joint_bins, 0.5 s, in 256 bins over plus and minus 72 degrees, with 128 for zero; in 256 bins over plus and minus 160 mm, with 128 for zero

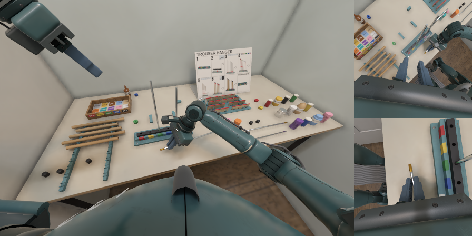R joints 45 16 -57 99 68 -88 132, 386 47 829, -15 45 -88, 92 39 5, 7. L joints 99 61 -53 118 107 -103 22, 385 224 1166, 33 -28 -90, -64 -77 0, 24. Torso joints 358. Base. Head 3 46. Camera 110 4 1288, 70 3 -72, 5 -100 0

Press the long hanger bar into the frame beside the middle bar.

143 117 119 146 115 116 131 0 128 128 128 128 128 128 128 55 128 128 128 128 128 128
